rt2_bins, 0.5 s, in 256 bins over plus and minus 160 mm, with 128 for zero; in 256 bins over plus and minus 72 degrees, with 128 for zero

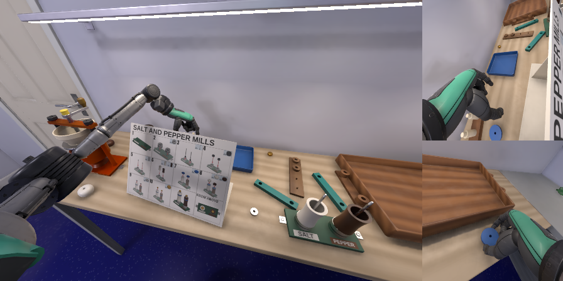R 347 -769 18, 22 23 -95, 71 -71 -1, 27, tips 15 17 124, 15 74 125, 7 44 67, -10 40 60, -21 39 54. L 581 231 152, -15 -10 -98, -59 81 0, 41, tips 15 -8 124, 15 -85 126, 6 -43 74, -10 -40 66, -22 -39 59. Base. Camera 123 19 508, 77 19 -60, 22 -98 -2

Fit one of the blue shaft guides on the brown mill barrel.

0 135 182 173 129 128 144 223 128 128 128 128 128 128 128 129 125 127 129 127 128 129 126 128 128 128 128 128 128 145 128 128 128 128 128 128 128 128 128 128 128 128 128 128 128 128 128 128
